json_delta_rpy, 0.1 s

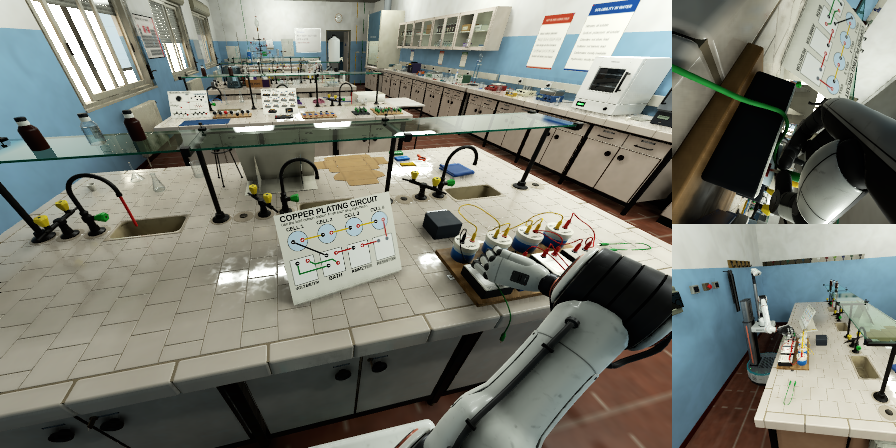R 555 -502 986, 89 -31 -33, 35 94 5, 0, tips 23 53 155, 27 78 157, 9 64 89, -14 61 79, -31 59 72. Base. Camera 27 138 1599, 80 -15 -58, -18 -98 0

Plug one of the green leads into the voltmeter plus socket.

{}
